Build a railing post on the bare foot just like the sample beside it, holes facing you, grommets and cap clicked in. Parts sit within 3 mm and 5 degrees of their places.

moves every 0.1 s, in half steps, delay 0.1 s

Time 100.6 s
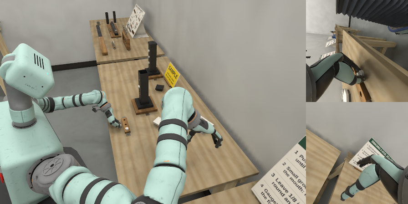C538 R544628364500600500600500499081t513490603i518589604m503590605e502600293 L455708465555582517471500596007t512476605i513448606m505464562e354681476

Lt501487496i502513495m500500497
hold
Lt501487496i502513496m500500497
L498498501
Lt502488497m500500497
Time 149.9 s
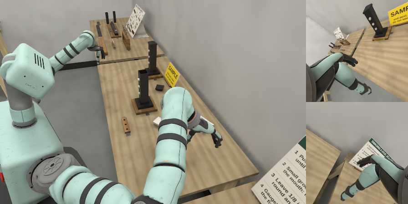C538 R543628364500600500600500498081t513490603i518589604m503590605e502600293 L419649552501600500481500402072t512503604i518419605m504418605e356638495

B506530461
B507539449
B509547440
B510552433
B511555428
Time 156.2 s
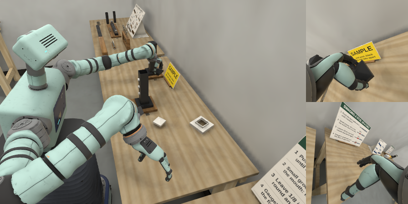C538 R505628341500600500584500445081t513490603i518589604m503590605e431600302 L510665553501600500444501417050t513492605i519430605m504429605e427647544

L479402467499530503500
L475404460499532503500
L471414450498534501500
L465438438500534500500
L457462424500532500500
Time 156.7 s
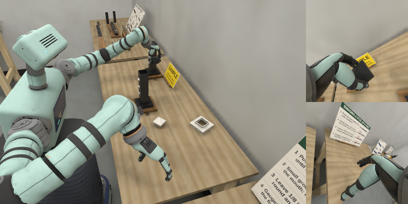C538 R505628341500600500584500445081t513490603i518589604m503590605e432600302 L505640542500600500422500438050t513492605i519430605m504429605e426636546

L452480415498532501500
L449492413498530501500
L453496418498528501500e491496505
L460500427496524501500e498500501
L471510450497516503500e500508500
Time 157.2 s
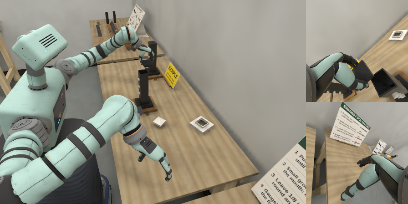C538 R505628341500600500584500445081t513490603i518589604m503590605e432600302 L492636520501600502407502462050t513492605i519430605m504429605e421633549

L483518472499510503500
L492514488498504501500
hold
hold
hold
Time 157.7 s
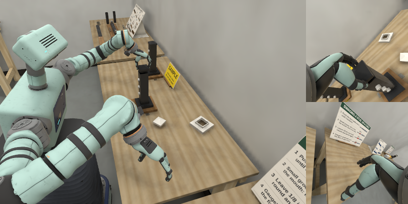C538 R505628341500600500584500445081t513490603i518589604m503590605e432600302 L489639513500600500405500470050t513492605i519430605m504429605e420634550

hold
L498504501498498501500
L499512503499496503500
L499516503
L498516501500498500500
L497514499
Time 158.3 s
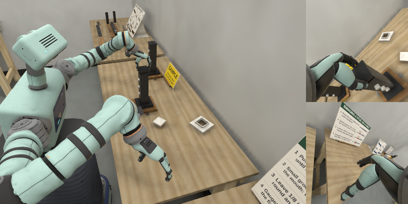C538 R505628341500600500584500445081t513490603i518589604m503590605e432600302 L489642513499600500405499469050t513492605i519430605m504429605e420636550

L497512499
L497512499
L497514499
L498514501t505461488i498528493
hold
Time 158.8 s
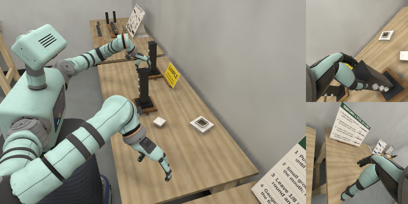C538 R505628340501600500584500445081t513490603i518589604m503590605e432600302 L489644513500600500405500468049t512492605i519430605m504429605e419638550

hold
hold
L498504501
L498498501
L498492501
